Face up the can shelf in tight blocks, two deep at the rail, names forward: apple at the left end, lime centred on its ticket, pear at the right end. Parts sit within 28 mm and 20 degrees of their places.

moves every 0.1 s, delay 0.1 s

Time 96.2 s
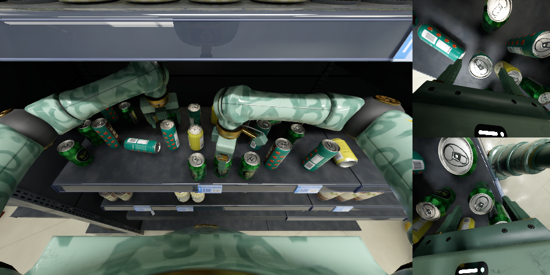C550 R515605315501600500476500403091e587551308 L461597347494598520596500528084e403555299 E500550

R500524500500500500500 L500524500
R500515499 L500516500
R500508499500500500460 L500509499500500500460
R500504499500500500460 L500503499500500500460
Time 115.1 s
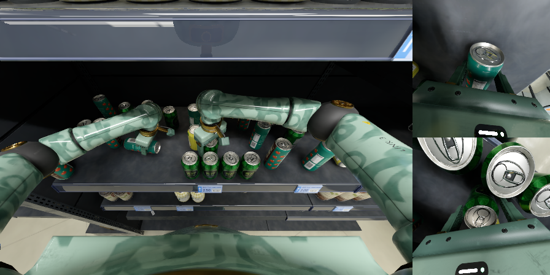C550 R503613332501600500425501434079e572553311 L432626342466594505486500401057e397568290 E500550

R501468499 L498473505500496497500
R504458500 L496469510500490493500
R508457502500501501500 L494472515499485489500
R517466507501502501500 L492478518500481486500
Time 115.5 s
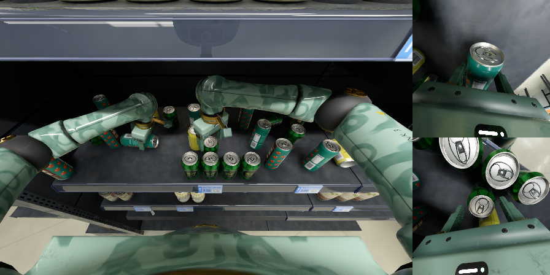C550 R504599332501600500425501434079e575542312 L430616345474596502497501400057e395562292 E500550

R528477511502502501500 L493483519502478484500
R540488516503503503500 L494486517503478484500
R550495521505505504500 L494487514504479485500
R555499523506507504500e545512480 L495488512506479486500
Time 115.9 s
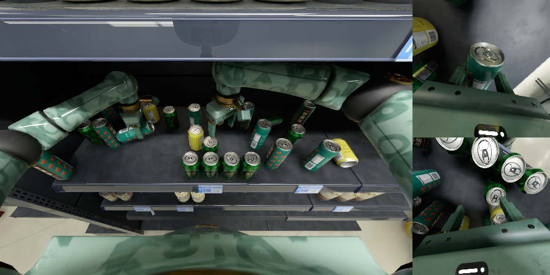C550 R519590338497600504422500438079e591539308 L427609353498600500529500404057e392559290 E500550

R555499523507508505500 L495488511507479486500e489505488
R555500524508508505500 L493488511508479486500e488506487
R555500524509509505503 L492489511509478487500
R555499524510510504500 L492488511511477487500
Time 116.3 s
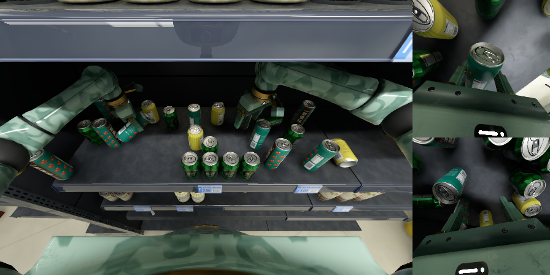C550 R546591351489598518414500449083e609545297 L424604360520597517563501422057e386561284 E500550

R555498524510509504500 L491489510513476487500
R555498524510509505500 L490489510515473487500
R556499524510510504500 L490489510518472488500
R556499524510509503500 L490490509520471490500
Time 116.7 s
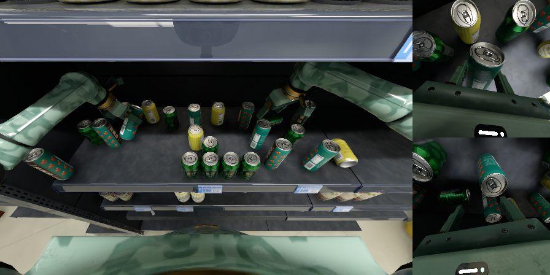C550 R567590361486594532408500460082e620547286 L420600364525586544586501449057e378564272 E500550

R556498525510509503500 L490491507520471492500
R556498525510509503500 L490493506521471494500
R556499524509508502500 L491494505522471496500
R556499524508507502500 L492495504522472499500
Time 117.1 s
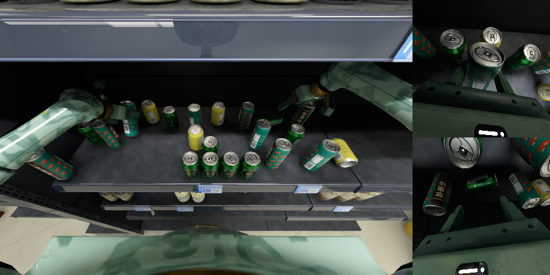C550 R595590374488587548403500474082e625549279 L414597368502562579600501497057e376570263 E500550

R553498523507506501500 L493496503521472502500
R542499518505504501500 L494499502519475503500
R529500512503502501500 L496503501515481503500
R513500506502501500500 L498512500509488502500
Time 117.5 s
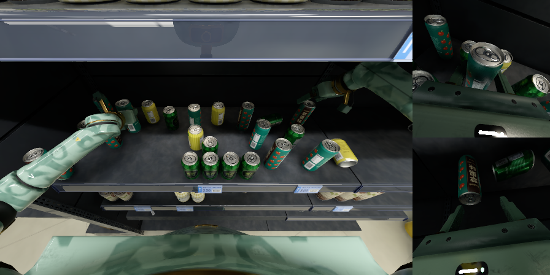C550 R613590382489583554402500480082e624550280 L412597369473540588596500529057e386585262 E500550

L499518499505493502500
R499499499 L499512498
hold
hold
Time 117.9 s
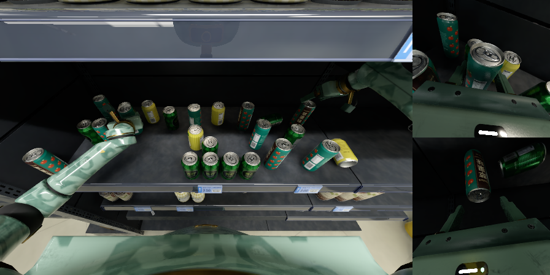C550 R615590383489583555402501480082e624550280 L411602369464533587593500538057e391589261 E500550

L501499499
R500502500
R500514499 L500504499
R500527498 L500509499
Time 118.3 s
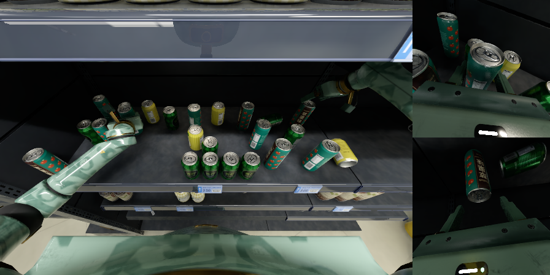C550 R615592383489583555402501480082e624551280 L411603369464533587593500538057e391590261 E500550

R500528499 L501508499
R500522499 L501505499
R500514499
R500508499500500500460 L500501499500500500514
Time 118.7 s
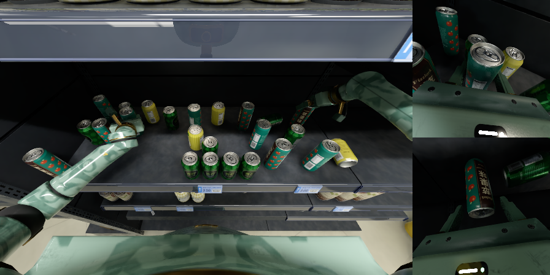C550 R615602383489583555402500480082e623555279 L411606369464533587593500538057e391591261 E500550

R500502499500500500460
R500500499500500500460
R500500500500500500490
R499497500500500500490 L500497500
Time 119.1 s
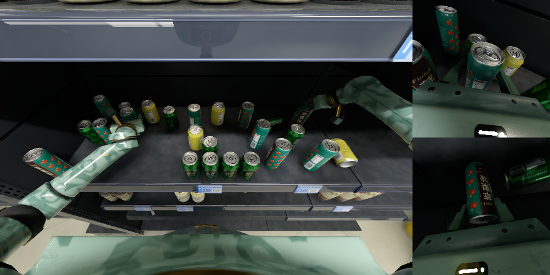C550 R615603383489583555402500480057e623555280 L411606369464533587593500538071e391591261 E500550

R497485502500500500490e501491503 L500483500
R495472506 L500467499
R489469514 L499457500
R481474523501499500500 L500455502499499499500e499490515
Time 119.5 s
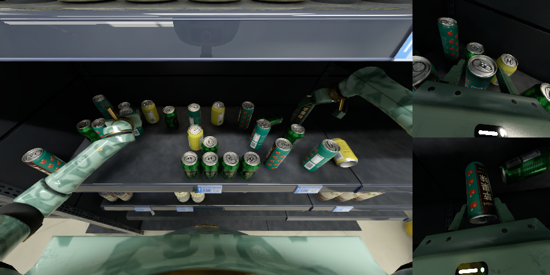C550 R611593388489583555402500480057e621551284 L411591370464534587593500538071e390588263 E500550

R472484534501498500500 L504467509495498498500
R465494541500498500500 L508482517491496496510
R459498539500498500500 L513495526483492492500
R456498530501497500500 L517502531476489488511
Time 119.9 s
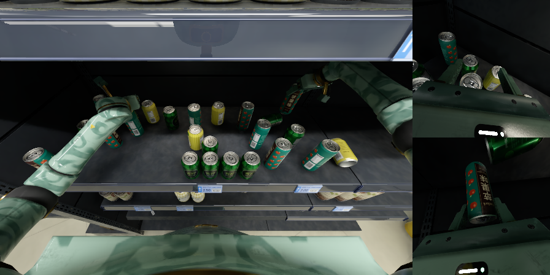C550 R595591403487583554403500476057e604549299 L416585379461554575589500546092e400586277 E500550

R450498514501497500500 L521504531475489486500
R443498500500496500500 L522505528476490486500
R440498491500495500500 L519508521483493490500
R438498487501495500500e497503501 L513513514490495494500
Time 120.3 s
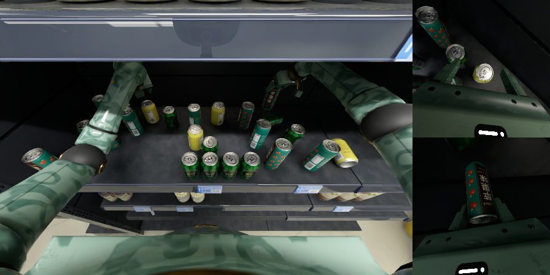C550 R573591404485583554404501471057e596550303 L423587390464578551582500557092e422575299 E500550

R437498484501495500500e496502502 L505521507496497496500
R438498484500495501500e490503505 L500523502499499499500
R442499484499496501500e487502506 L498516500500500500500
R449498483500496500500
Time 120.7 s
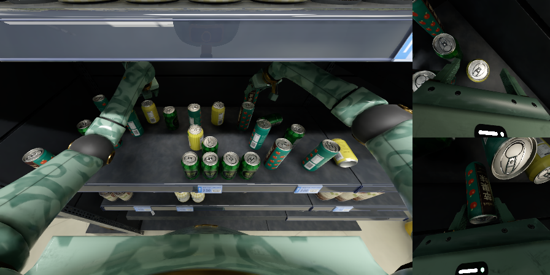C550 R547591397481583553406501465057e593551305 L425595392466582546581500559092e425574300 E500550

R458498480500496500500
R465499476500497500500
R474498471500498500500
R481498467500498501500
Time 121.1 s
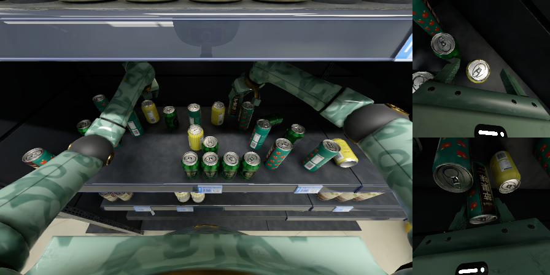C550 R531591387479583552408501461057e592552305 L425596392466582547581500559092e425574300 E500550

R483499465500497501500
R481499463500497500500
R474498460500497500500
R469500459
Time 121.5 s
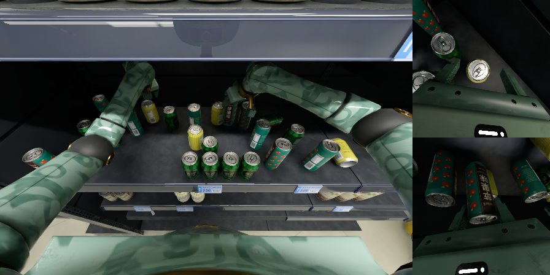C550 R521590371476582552409501457057e595553304 L425596392466582547581500559092e425574300 E500550

R472505466500498500500
R479510476
R489518486
R496521494
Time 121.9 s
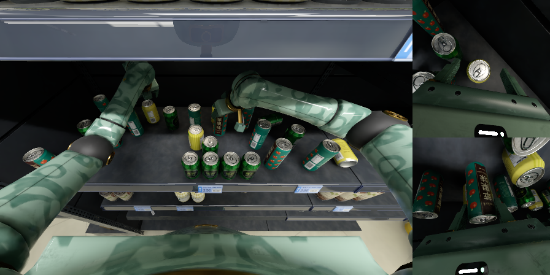C550 R512595360476582551410501456057e593556304 L425596392466582547581500559092e425574300 E500550

R500513498
hold
hold
hold
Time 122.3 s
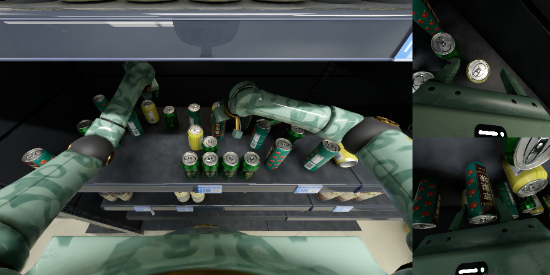C550 R512599359475582551410501456057e593558303 L425596392466582547581500559092e425574300 E500550

R500499499
R500500499 L500502499
R500504499 L500515498
R500508499 L499527498
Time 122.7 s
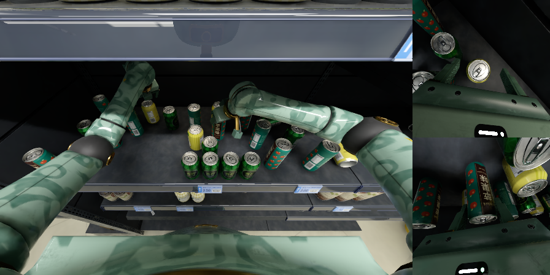C550 R512600359475582551410501456057e592559303 L425599392466582547581500559092e425575299 E500550

R500508499 L499527499
R500504499 L500522499e496504496
R500501499 L500514499
R500501499500500500514 L500507499500500500460
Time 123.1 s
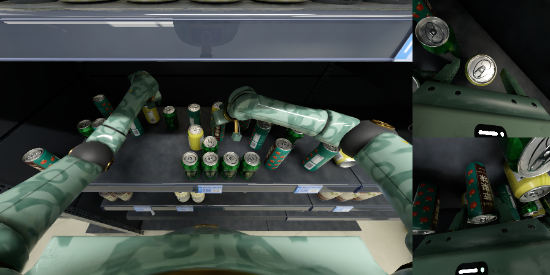C550 R512603359475582551410501456057e592561303 L425609392466581547581500559092e424577298 E500550

L500503498500500500460
L500501499500500500460
L500500499500500500490
R500497499 L500498499500500500490
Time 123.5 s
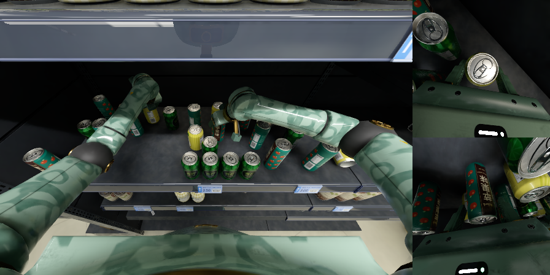C550 R512603359475582551410501456071e592561303 L425609392466581547581500559065e424578297 E500550

R500483499 L501485498500501500490
R500468499 L503470495500504500500
R501464499 L506468489500509500500
R501469498 L509474482501515500500
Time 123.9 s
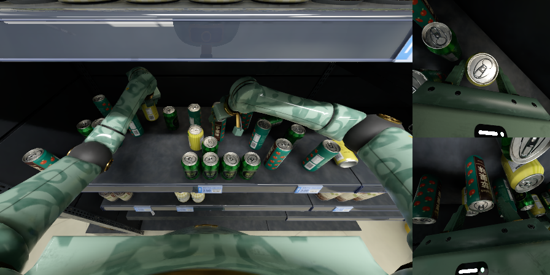C550 R512591359475582551410501456071e593555304 L427600388471582549586500550065e422578297 E500550

R500481499 L513485477501524500500
L515494474500532500500
L515497474500537500500e467510477
L515498475500538500500e467504479
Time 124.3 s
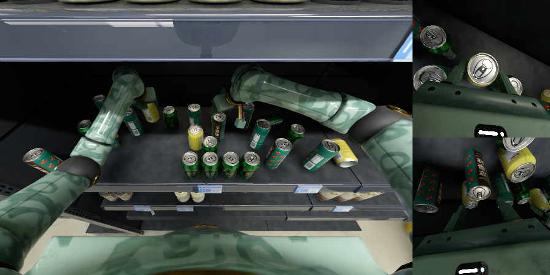C550 R512588359475582551410501456071e593552305 L433597379494582557599500511065e411584287 E500550

R500500499 L514498478500536500500
L513497480500533500500
L513497481501531500500
L513498482501530500500
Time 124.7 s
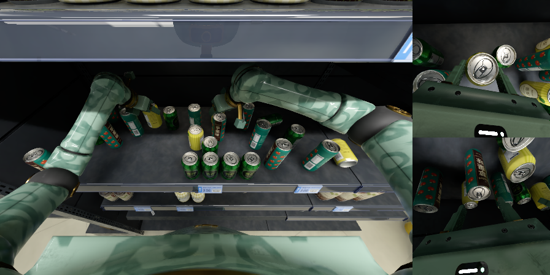C550 R512588359475582551410501456071e593552305 L438598370522582553592500461065e402585281 E500550

L513498482500530500500
L513498481500531500500
L514497479501534500500e498497502
L516497477501537500500
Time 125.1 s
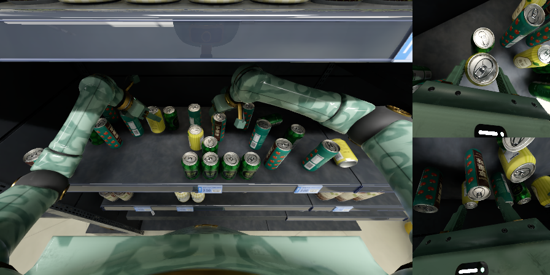C550 R512588359476582551410501456071e593552305 L444598362544582536563500423065e399583280 E500550

L519497474500537500500
L519499473500534500500
L516503477500526500500
L512508482500517500500
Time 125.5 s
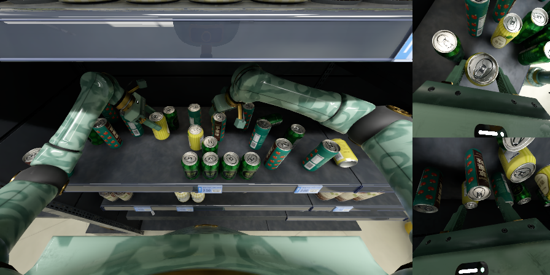C550 R512588359476582551410501456071e593552305 L453599351556582509517500401065e399581282 E500550

L507516489500509499500
L503521495500504499500e509514493
L501514498e507510496
hold
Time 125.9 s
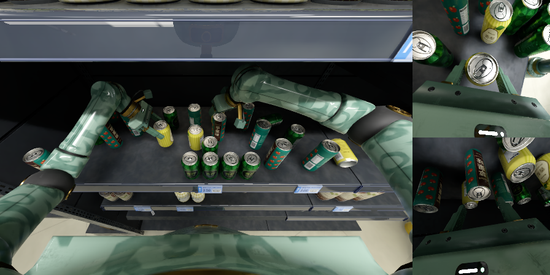C550 R512588359476582551410501456071e593552305 L454606349557582506511500401065e402585280 E500550

hold
hold
hold
L500504500
L500509500
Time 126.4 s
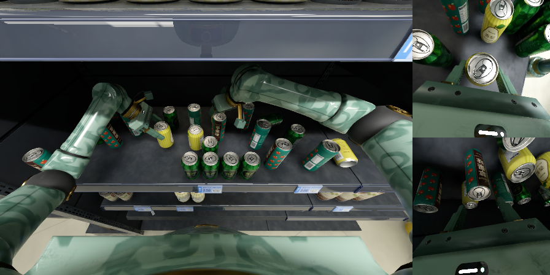C550 R512588359476582551410501456071e593552305 L454607349557582506511500401065e402586280 E500550

L500508499
L500504499
L500501499
L500502499500500500514
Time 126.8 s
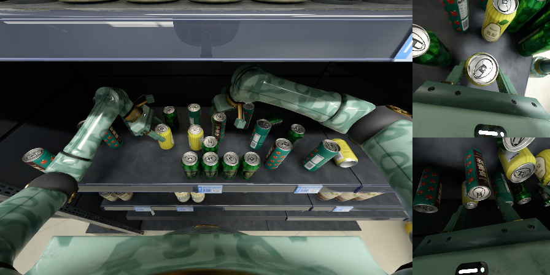C550 R512588359476582551410501456071e593552305 L454610349557582506511500401065e403587280 E500550

hold
hold
hold
hold
hold
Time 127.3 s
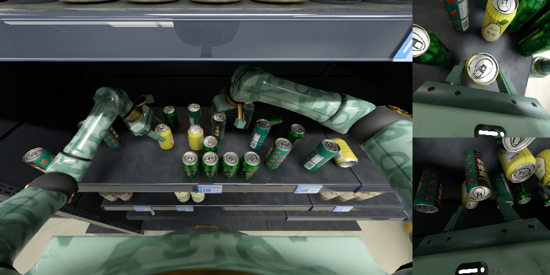C550 R512588359476582551410501456071e593552305 L454610349557582506511500401079e403587280 E500550

L500497500
L500483499
L501467500
L504460502500500501500
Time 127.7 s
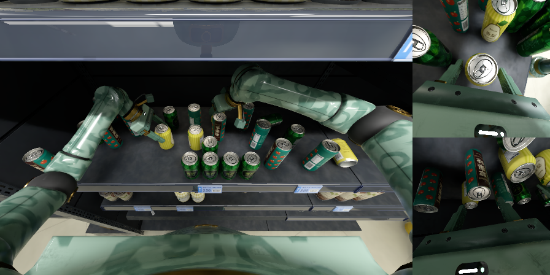C550 R512588359476582551410501456071e593552305 L454603349557582506511500401079e401583282 E500550

L508460505500501502500
L516469511500502504500e512478525
L525480518500503508503e526479531
L535491525499506513500e540474537
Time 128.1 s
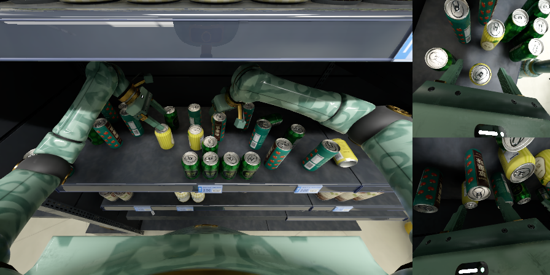C550 R512588359476582551410501456071e593552305 L460590353553585505509500400081e406573293 E500550

L541499531499508517500e554470538
L543501534501508518500
L542501532502507517500
L535500525502505513500
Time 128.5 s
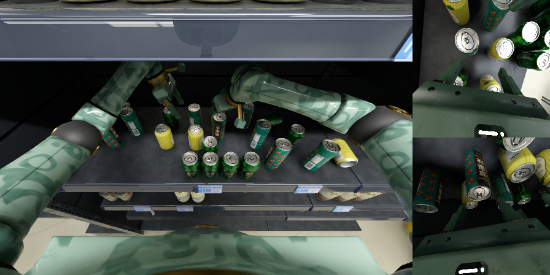C550 R512588359476582551410501456071e592552305 L477589367531595499497499400082e432558308 E500550

L525500517502503508503
L512500509
hold
hold
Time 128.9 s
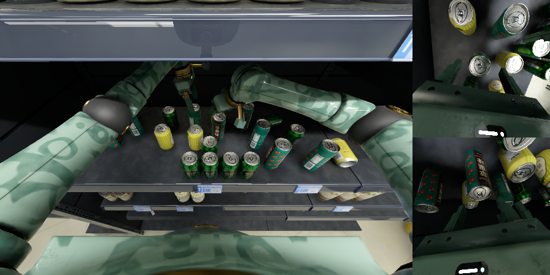C550 R512588359475582551410501456071e592552305 L485589374520598499493500400085e444551310 E500550

L500501500500500500500
L501500499
hold
hold
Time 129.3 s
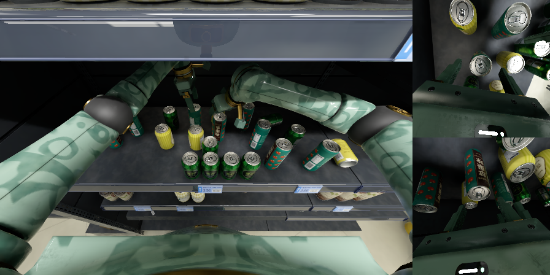C550 R512588359476582551410501456071e592552305 L486589374520598499493500400085e444551310 E500550

hold
hold
hold
L500516500
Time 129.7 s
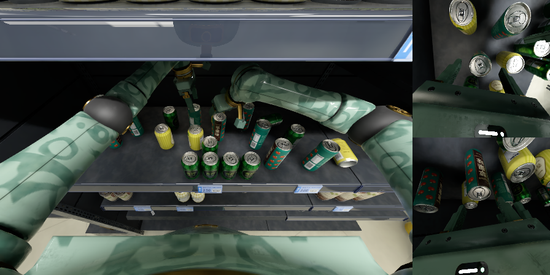C550 R512588359476582551410501456071e593552305 L486589374520598499493500400085e444551310 E500550

L500532500
L500533500
L500525500
L500516499
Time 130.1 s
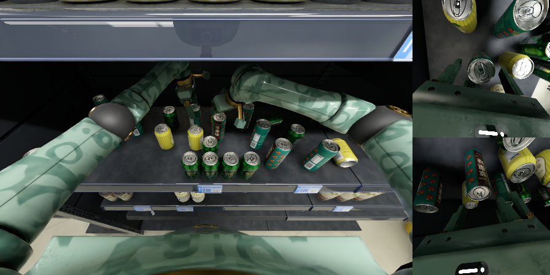C550 R512588359476582551410501456071e593552305 L486601374520598498493500400085e445557309 E500550

L500508499500500500460
L500503499500499500460
L500501499500500500460
L499500500500500500490
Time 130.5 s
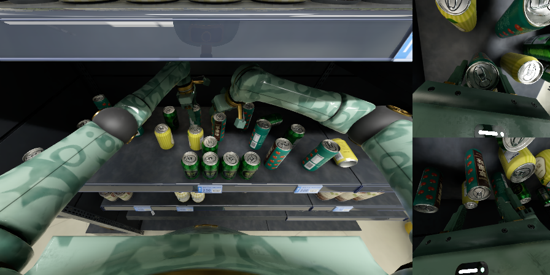C550 R512588359476582551410501456071e592552305 L486605374520598499494500400057e445558308 E500550

L499498499500500500490
L496491496500499500490
L493483492500496500500
L485484483500491499500
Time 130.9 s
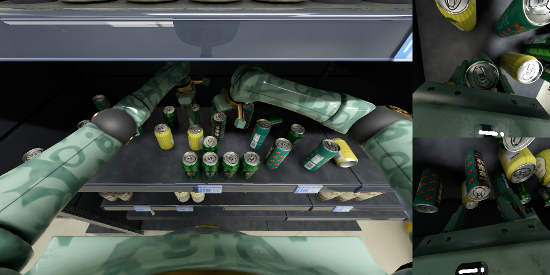C550 R512588359475582551410501456071e592552305 L484603373520598499495500400057e441559308 E500550

L476489472500486499500
L473494466500482500500
L475497465499479500500
L482499466499479500500
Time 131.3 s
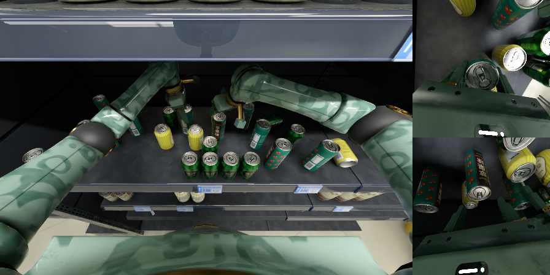C550 R512588359475582551410501456071e593552305 L475599361520598505519501402057e421569302 E500550

L489499467499480500500
L495499469499481500500
L496498470499481500500
L493498471499480499500
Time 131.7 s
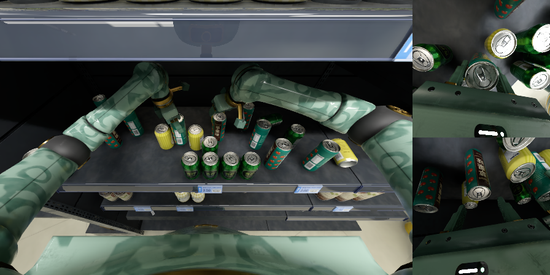C550 R512588359475582551410501456071e593552305 L470599347518598511547501412057e408570296 E500550

L489499472500478499500e478499488
L484499474500477500500e477498487
L479498478499477500500
L475498482499476500500
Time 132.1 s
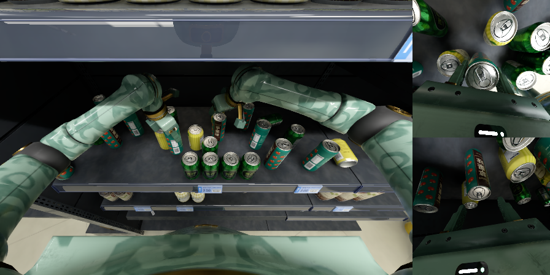C550 R512588359475582551410501456071e593552305 L464600335513598517577500436057e398569290 E500550

L472498486500475500500
L469498489500473500500
L465498490500471500500
L462499490500469500500e475489480
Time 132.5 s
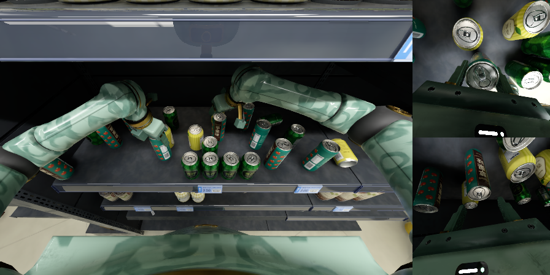C550 R512588359475582551410501456071e593552305 L452599330507598520594500467057e386564282 E500550

L460499490500466500500e476489478
L458498490499465500500
L458498491499465500500
L458499491500465500500
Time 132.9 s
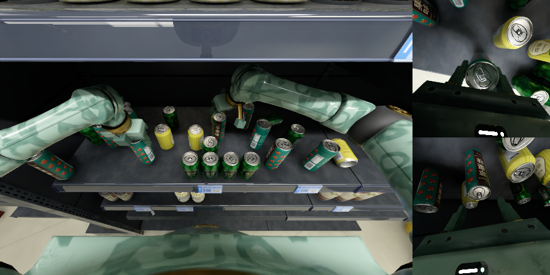C550 R512588359475582551410501456071e593552305 L434599326497598521598500518057e376558272 E500550

L457499490500465500500
L456498489500465500500
L455498489500466501500
L454498489500467501500
